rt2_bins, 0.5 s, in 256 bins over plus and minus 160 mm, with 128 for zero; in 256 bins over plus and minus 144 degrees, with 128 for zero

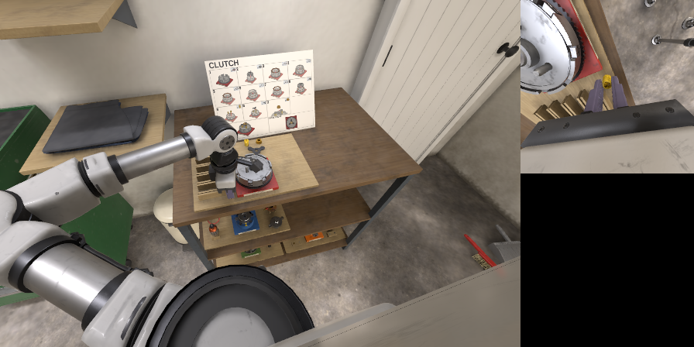R 614 -40 58, 0 0 -100, -98 22 0, 16. Camera 244 -22 582, 61 -18 -77, -29 -96 0

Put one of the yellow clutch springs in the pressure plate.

0 152 74 174 128 128 123 255
